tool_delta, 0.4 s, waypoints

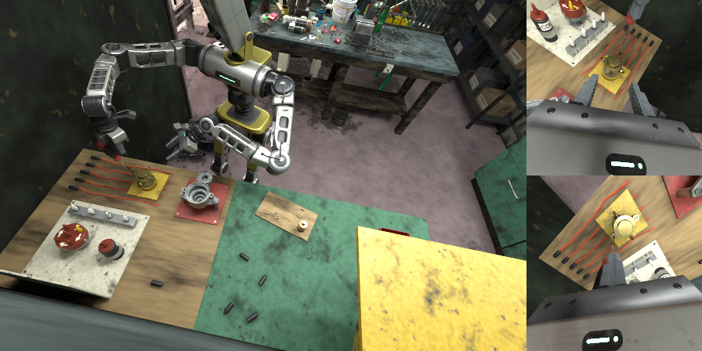R -468 758 583, -2 100 -3, 80 -1 -60, 0. L -299 779 605, -77 61 -19, -24 0 97, 56. Base. Camera 996, 7 83 55, 100 -9 0

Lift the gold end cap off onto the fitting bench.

R502500500500499500540 B500500500
